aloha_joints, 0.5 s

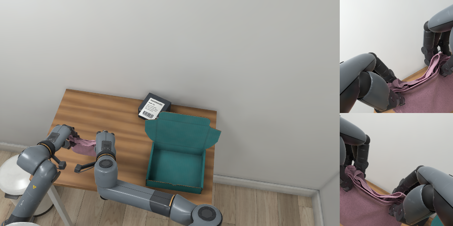R joints 66 42 -80 115 6 -62 99, 578 90 208, 37 31 -88, 88 18 43, 3, tips 17 39 123, 24 58 124, 6 58 125, -13 52 121. L joints 4 14 -12 131 3 -69 27, 566 187 208, 42 -20 -88, -90 -5 -42, 2, tips 16 -34 125, 24 -53 126, 6 -52 126, -13 -48 121. Torso joints 636. Base. Camera -11 -246 1323, 58 9 -81, 25 -97 8
[0.067, 0.251, -0.204, 2.293, 0.060, -1.204, 0.473, 0.02, 0.016, -0.034, 0.125, 0.024, -0.053, 0.126, 0.006, -0.052, 0.126, -0.013, -0.048, 0.121, 1.156, 0.739, -1.396, 2.001, 0.111, -1.080, 1.734, 0.03, 0.017, 0.039, 0.123, 0.024, 0.058, 0.124, 0.006, 0.058, 0.125, -0.013, 0.052, 0.121, 0.636, 0.000, 0.000, 0.000]

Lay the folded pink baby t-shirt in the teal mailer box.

[0.119, 0.224, -0.253, 2.266, 0.004, -1.232, 0.506, 0.00, 0.020, -0.068, 0.110, 0.022, -0.034, 0.117, 0.006, -0.041, 0.120, -0.013, -0.048, 0.121, 1.145, 0.810, -1.370, 2.032, 0.136, -1.042, 1.708, 0.00, 0.021, 0.064, 0.111, 0.024, 0.043, 0.118, 0.006, 0.049, 0.121, -0.013, 0.052, 0.121, 0.636, 0.000, 0.000, 0.000]
